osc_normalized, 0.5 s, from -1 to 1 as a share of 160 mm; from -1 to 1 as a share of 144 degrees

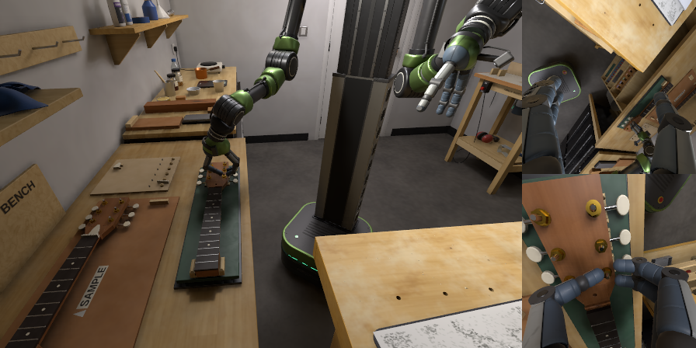R 606 -213 53, -9 13 -99, -59 79 16, 12, tips 0 -15 130, 12 14 130, -12 14 131. L 440 324 348, 27 -9 -96, 91 -31 29, 126, tips 0 75 145, 12 -74 147, -12 -74 147. Base. Camera 1137 335 557, -67 -49 -56, -58 81 -2

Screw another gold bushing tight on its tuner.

[0.020, -0.015, -0.019, 0.000, -0.001, 0.209, 0.97, 0.000, 0.030, 0.000, 0.000, -0.033, -0.001, 0.000, -0.031, 0.001, 0.000, 0.000, 0.000, 0.000, 0.000, 0.000, -1.00, 0.000, 0.000, 0.000, 0.000, 0.000, 0.000, 0.000, 0.000, 0.000, 0.000, 0.000, 0.000]
